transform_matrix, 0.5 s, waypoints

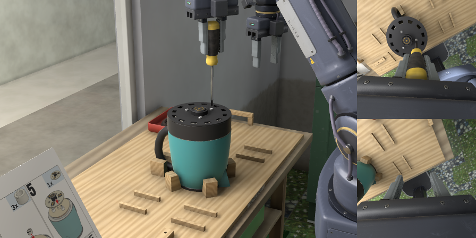R 427 -290 254, 0 1 -100, -42 -91 0, 56. L 469 -38 345, -1 1 -100, -61 -80 0, 29. Base. Camera -36 1041 652, 45 -81 -38, -88 -48 -2
right matrix: 0.906 -0.423 0.000 0.427 -0.423 -0.906 0.006 -0.290 -0.002 -0.005 -1.000 0.254; gripper: 0.056
left matrix: 0.796 -0.605 -0.014 0.469 -0.605 -0.796 0.006 -0.038 -0.015 0.004 -1.000 0.345; gripper: 0.029
base: 0.000 0.000 0.000

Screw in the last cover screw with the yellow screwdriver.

right matrix: 0.906 -0.423 0.000 0.427 -0.423 -0.906 0.006 -0.289 -0.002 -0.005 -1.000 0.254
left matrix: 0.869 0.494 -0.014 0.468 0.494 -0.870 -0.011 -0.040 -0.017 0.002 -1.000 0.343; gripper: 0.000
